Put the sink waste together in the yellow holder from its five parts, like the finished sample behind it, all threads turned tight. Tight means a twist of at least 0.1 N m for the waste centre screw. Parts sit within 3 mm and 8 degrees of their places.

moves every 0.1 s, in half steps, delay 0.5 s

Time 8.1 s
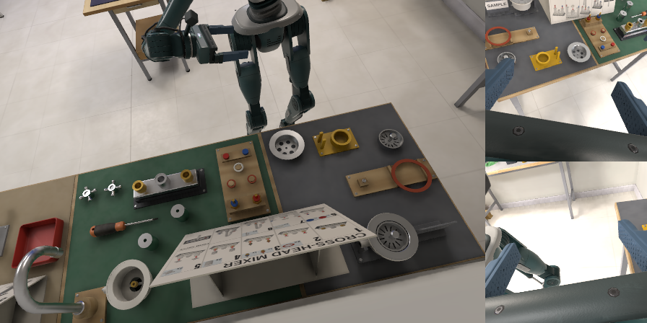C561 R485621414590528532534498406110e407647452 L569584437469557424407500538110e645596497

hold
B503498503
B512493510
B524486520
B535479530
B544475538
B550472542
B553470544
B553470545
B549472542
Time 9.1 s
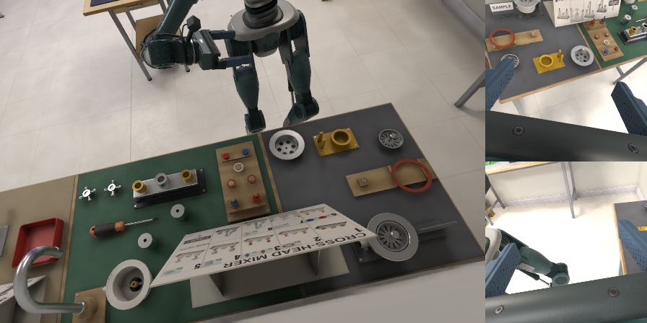C561 R488621403588528537539498408110e408647436 L571584430473557422405500532110e643596494

B543476537
B535480531
B524486522
B513493511
hold
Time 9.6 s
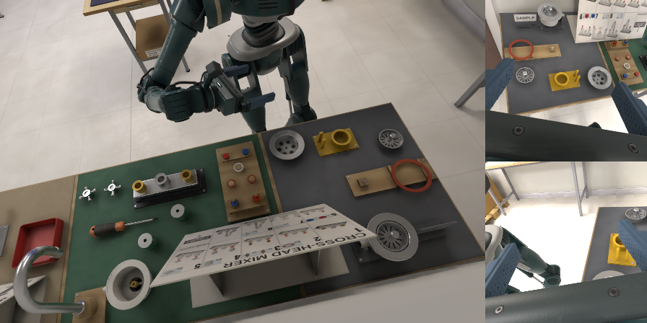C561 R500621368581528551554499416110e416647388 L577584409486557419401500516110e638596484

hold
hold
hold
hold
hold
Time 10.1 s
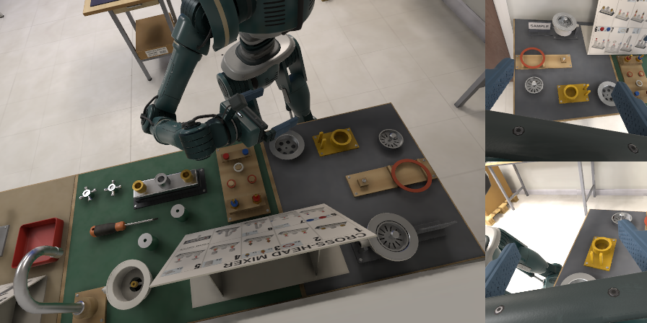C561 R507621355577528557560498420110e422647369 L582584401492557419400499509110e637596480

hold
R474506490499510504460
R444514480495520509460
R421520472494528515460
R405524464495534517460e459502561
R400526459493536519460e471508559
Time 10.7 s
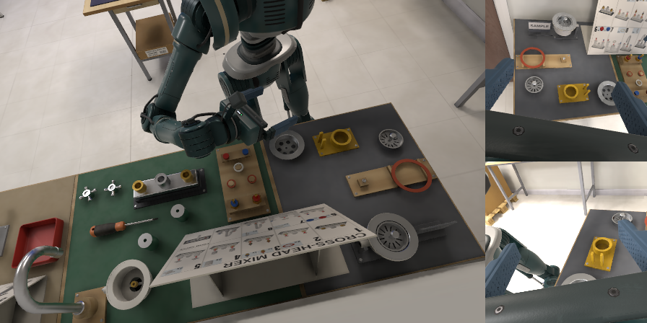C561 R507621355577528557559498420110e421647369 L582584401492557418400500509110e637596480

R398528455493538521466
R399530451495540521500e467492550
R401530447497540521500e464480544
R404528440497540523500e472480531
R407528434500540524500
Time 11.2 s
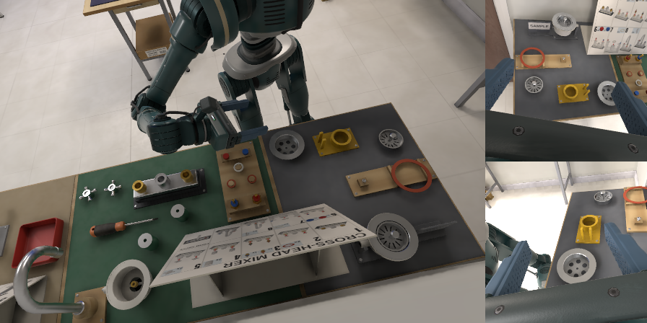C561 R489625348585540536539500408074e411647383 L581584401492557418400499509110e637596480

R410530427502542524500
R413530422504542524500
R416530416506542523500
R422532413506542523500
R427530408507542521500
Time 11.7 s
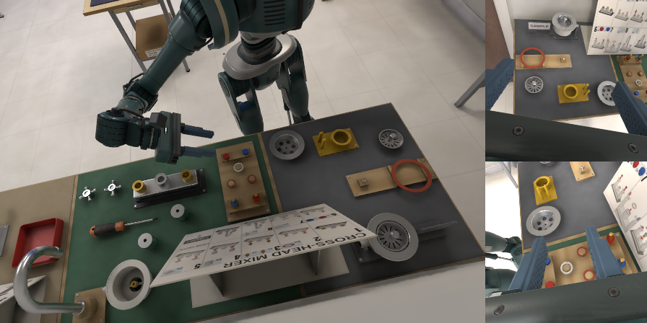C561 R462633333582557502502500400044e403643393 L581584401492557418400499509110e637596480

R431528406509542521500
R436528403511542521500
R442528400511542521500
R448526399511540519500
R454524402513538516500
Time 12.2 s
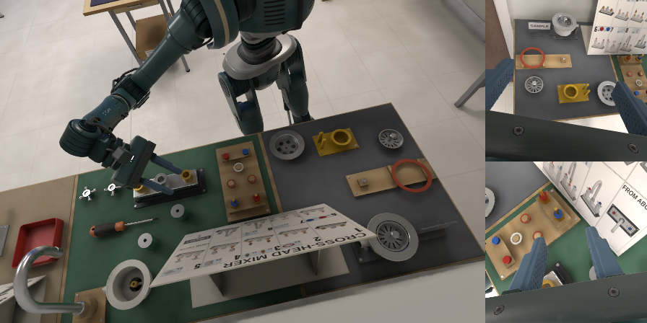C561 R440640311564573476464501407044e400635388 L582584401492557418400499509110e637596480

R459524417510534515500e508398444
R464524437508530513500e511386454
R468528448506526511500e527380451
R476532461504522510500
R484534478503518508500
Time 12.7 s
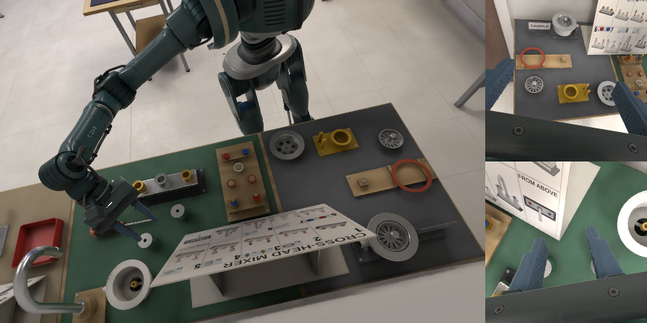C561 R425648284540585466433502426044e399616373 L581584401492557418400500509110e637596480

R491522491
hold
hold
hold
R503512495
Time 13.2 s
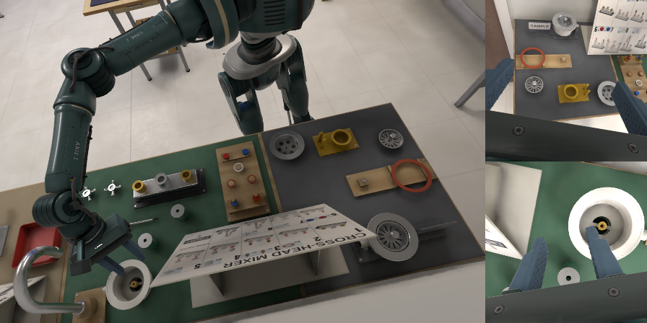C561 R418657270523591466417500444044e406592362 L582584401492557418400499509110e637596480

R507524493
R507534491
R505538491
R503538495500502500500
R502536498
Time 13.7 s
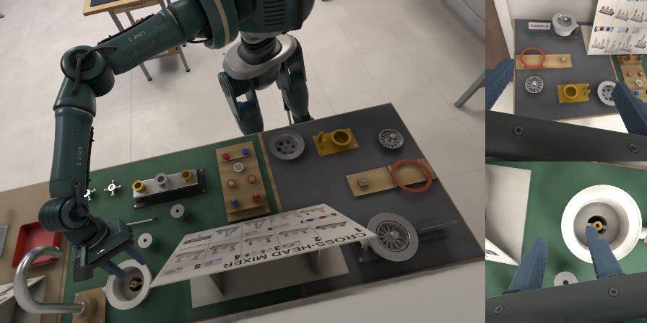C561 R418658269522591466416500446044e407591361 L582584401492557418400500509110e637596480

R500536498
R500534500e516504483
R500528500e513502490
R500522500e509506491
R500514500e507502495
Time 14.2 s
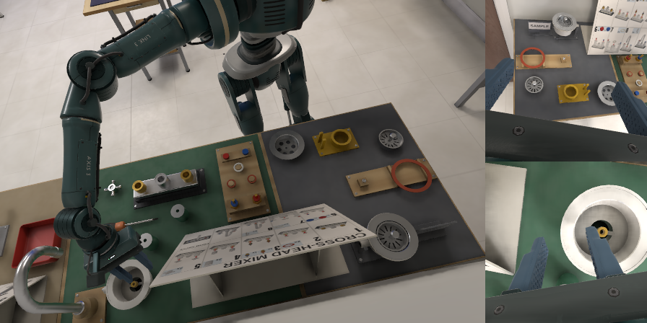C561 R419669267522592466415500447044e411592356 L582584401492557418400500509110e637596480

hold
hold
R500498500498498500466
hold
R500500500500500500500
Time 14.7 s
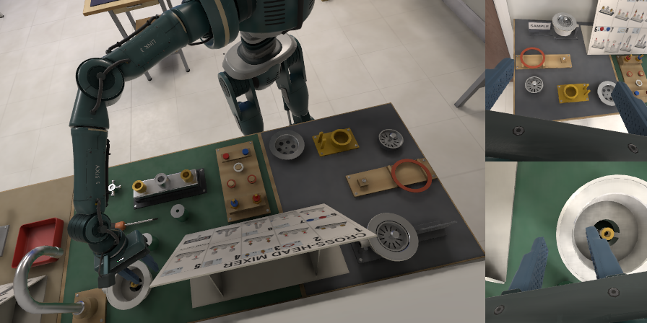C561 R420677267522592466415501447044e415593353 L581584401492557418400500509110e637596480

hold
hold
hold
hold
hold
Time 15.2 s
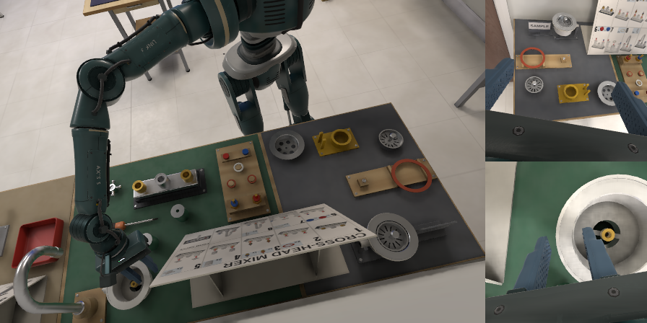C561 R419677267522591465416500446028e414593353 L581584401492557418400500509110e637596480

R500486500
R500468500
R500450500
R500440502
R500438502
R500438502502500500500
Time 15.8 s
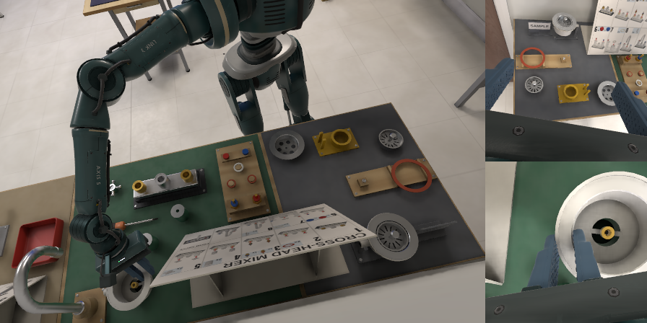C561 R419676267522591466415500447018e414592354 L581584401492557418400500509110e637596480

R501440504
R501440508
R505450519
R507462529
R508472537e474480539
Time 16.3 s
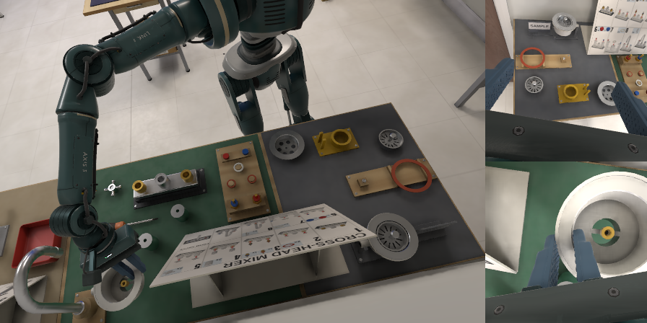C561 R419660267522591466416500447018e410587358 L581584401492557418400500509110e637596480

R509484543
R509492547
R510496563500504500500
R512498579500508500500
R516498593500512500500
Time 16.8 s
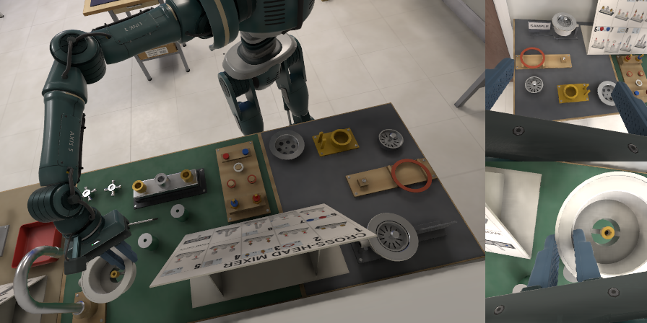C561 R420648274522591466416500446018e404583366 L581584401492557418400500509110e637596480

R522500600500514500500
R537500595500514500500
R556498586500514500500
R571498576502512500500
R577498567502510500500
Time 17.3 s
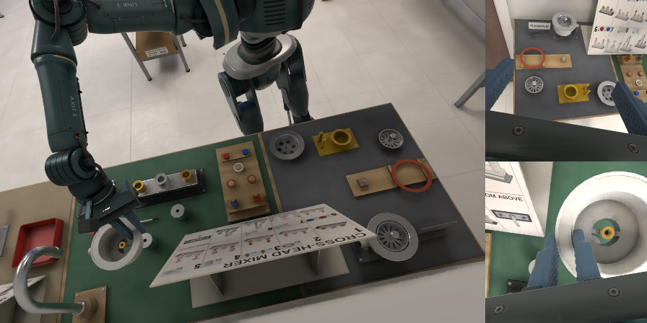C561 R424647293520591464413500451018e402565380 L581584401492557418400500509110e637596480

R573500555500510500500
R563500543
R540500524500502500500
hold
R500500500
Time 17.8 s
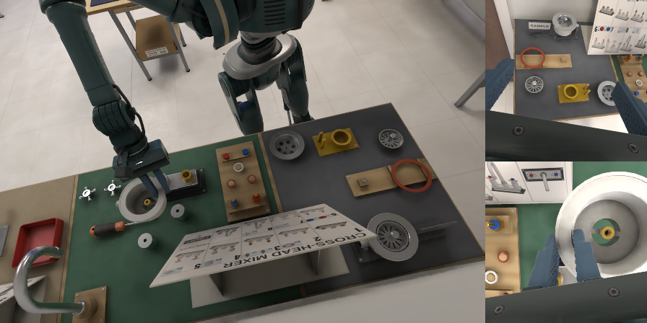C561 R439647316515591462407500463018e414544388 L581584401492557418400500509110e637596480

hold
R500500500500500500500
hold
hold
R498498500e491506505
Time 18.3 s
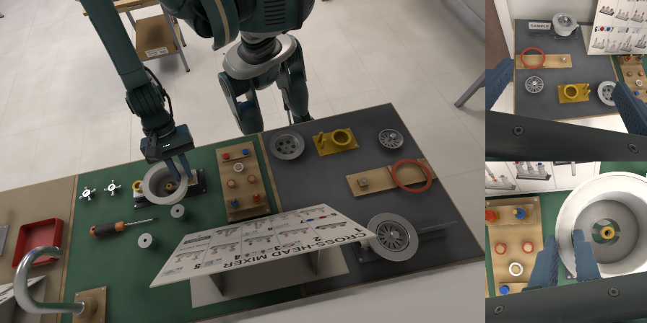C561 R447647322514591462406500466018e426536386 L581584401492557418400500509110e637596480

Re479510509
Re473514510
R500500500500502500500e471518509
Re465522511
R500500500e461528512
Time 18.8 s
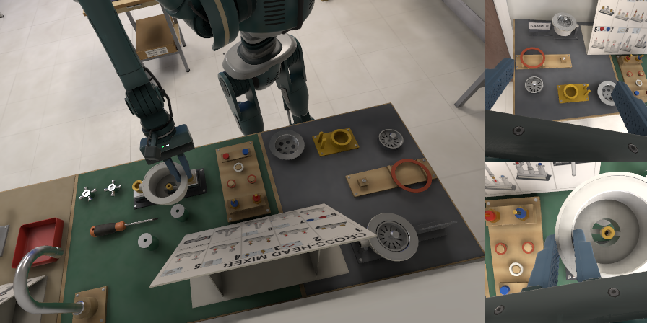C561 R447647322514591462406500466018e424537387 L582584401492557418400499509110e637596480

Re457532513
Re456538515
R500500500e456542515
R500502500e455546513
Re457550513
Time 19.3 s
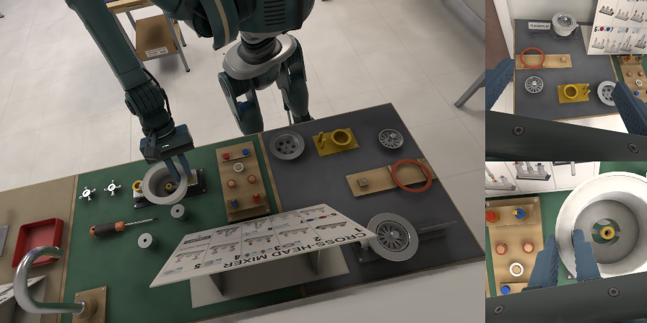C561 R447647322514591462406500467018e415543390 L582584401492557418400499509110e637596480

Re459552512
R500500502e463554510
Re467552509
Re471552509
R502502500502500500500e473554506
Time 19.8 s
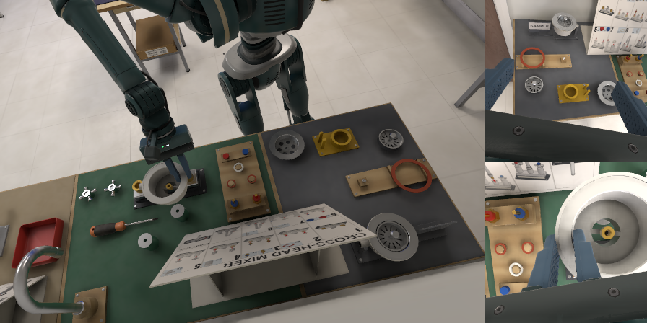C561 R447647322514591461406500466018e403554394 L581584401492557418400499509110e637596480

Re476554504
Re479552505
R500500502e483548505
Re488544502
Re490544502
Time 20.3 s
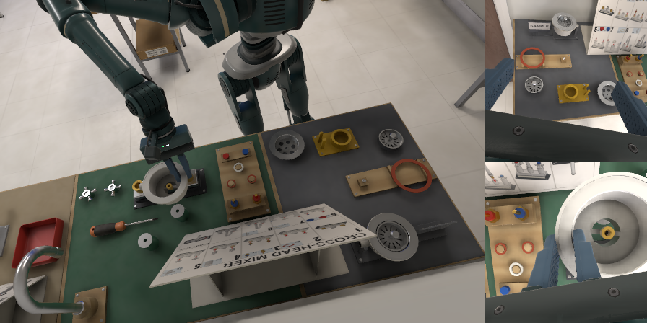C561 R447647322514591462406500467018e394569396 L582584401492557418400499509110e637596480

Re490548502
R500500500e492546501
Re494548499
Re496544499
R502500500e498538498
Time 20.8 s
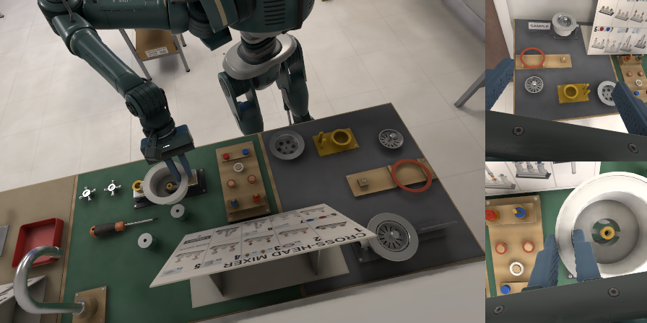C561 R447647322514591462406500467018e389582397 L582584401492557418400499509110e637596480

R502500502e498538498
R519496505502500502500
R542492510504502501500
R566492518507502503500
R582488522507502503500
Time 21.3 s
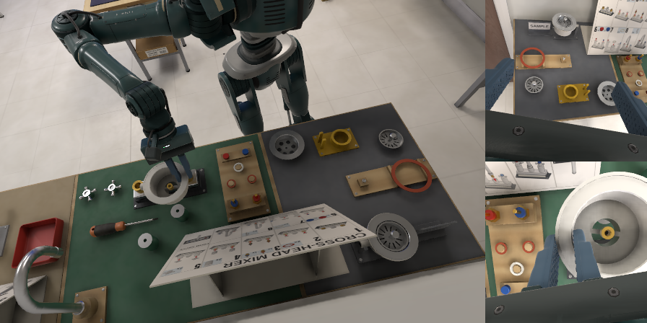C561 R447647322514591461406500467018e388594397 L581584401492557418400500509110e637596480

R589488523504502501500
R591490524504502501500
R591490526504500501500
R591492526
R589494527500498500500
